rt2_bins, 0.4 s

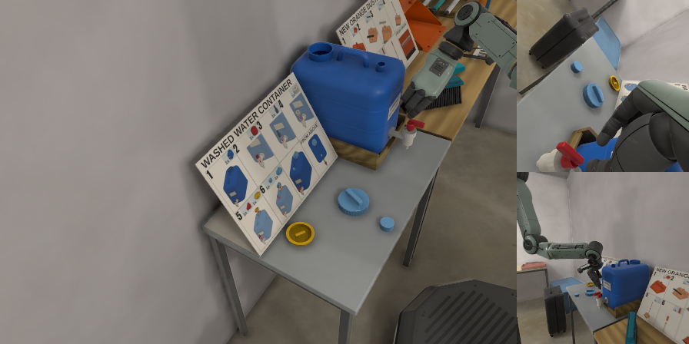R 487 -88 174, 33 8 -94, -24 97 0, 10, tips 20 36 149, 21 77 150, 8 53 89, -13 49 80. Camera -21 787 935, 59 -38 -71, -62 -77 -10

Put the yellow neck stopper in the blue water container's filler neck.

0 117 181 150 129 122 162 235 128 128 128 128 129 128 128 128 128 128 128 128
